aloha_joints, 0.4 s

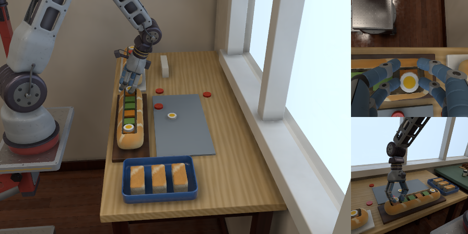R joints -32 27 119 23 53 -76, 576 280 102, -40 12 -91, 0 99 13, 25, tips 18 -21 146, 18 20 146, -18 23 146, -18 -24 146. Torso joints 427. Base. Camera 651 -1032 779, 8 84 -54, 100 -9 0
[-0.556, 0.465, 2.074, 0.402, 0.932, -1.334, 0.20, 0.018, -0.021, 0.146, 0.018, 0.020, 0.146, -0.018, 0.023, 0.146, -0.018, -0.024, 0.146, 0.427, 0.000, 0.000, 0.000]

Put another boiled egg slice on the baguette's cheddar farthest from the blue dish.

[-0.555, 0.476, 2.086, 0.416, 0.908, -1.354, 0.19, 0.018, -0.021, 0.145, 0.018, 0.020, 0.145, -0.018, 0.019, 0.146, -0.018, -0.020, 0.145, 0.427, 0.000, 0.000, 0.000]
